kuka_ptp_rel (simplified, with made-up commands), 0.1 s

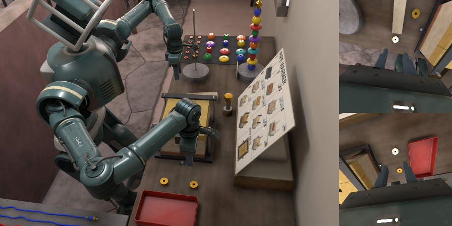R joints 90 51 -83 105 -88 96 -126, 452 -225 155, 0 0 -100, 0 -100 0, 40. L joints 112 68 -107 134 -83 87 -115, 326 247 149, 2 0 -100, 0 -100 0, 40. Torso joints 366. Base. Camera 572 -861 955, -20 71 -68, 98 19 -9

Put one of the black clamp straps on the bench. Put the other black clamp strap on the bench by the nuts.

R: PTP_REL {A1 1.56, A2 -0.63, A3 1.09, A4 -0.14, A5 1.60, A6 1.92, A7 0.83}
L: PTP_REL {A1 1.69, A2 -1.24, A3 1.90, A4 -1.22, A5 3.05, A6 1.92, A7 0.29}
